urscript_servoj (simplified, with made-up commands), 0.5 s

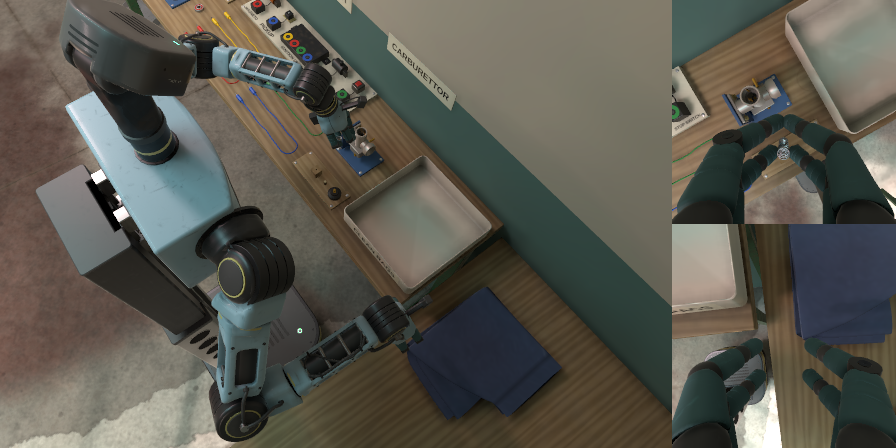R joints -42 23 29 133 35 -80 92, 291 -397 972, 29 -3 -96, -9 -100 0, 40, tips 19 -28 131, 19 28 131, -19 28 131, -19 -28 131. L joints 44 30 -62 110 -138 87 -55, 463 53 1044, 29 -16 -94, -49 -87 0, 0, tips 19 6 131, 19 -7 131, -19 -13 131, -19 13 131. Torso joints 879. Base. Camera 35 -499 2074, 24 33 -91, 81 -59 0
right: servoj([-0.7380, 0.3976, 0.4993, 2.3170, 0.6057, -1.4021, 1.6010])
right: rq_move(163)
right: set_thumb([0.019, -0.028, 0.131])
right: set_index([0.019, 0.028, 0.131])
right: set_middle([-0.019, 0.028, 0.131])
right: set_ring([-0.019, -0.028, 0.131])
left: servoj([0.7733, 0.5308, -1.0739, 1.9278, -2.4011, 1.5243, -0.9596])
left: rq_move(255)
left: set_thumb([0.019, 0.006, 0.131])
left: set_index([0.019, -0.007, 0.131])
left: set_middle([-0.019, -0.013, 0.131])
left: set_ring([-0.019, 0.013, 0.131])
set_torso([0.879])
set_base([0.000, 0.000, 0.0000])

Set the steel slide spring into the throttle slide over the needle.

right: servoj([-0.7414, 0.3963, 0.5028, 2.3211, 0.6077, -1.4029, 1.6003])
right: rq_move(161)
right: set_index([0.019, 0.029, 0.131])
right: set_ring([-0.019, -0.027, 0.131])
left: servoj([0.8777, 0.4301, -1.0267, 1.5829, -2.3358, 1.4324, -1.1708])
left: set_thumb([0.019, 0.003, 0.130])
left: set_index([0.019, -0.002, 0.129])
left: set_middle([-0.019, -0.008, 0.129])
left: set_ring([-0.019, 0.007, 0.129])
set_base([0.000, 0.000, -0.0001])
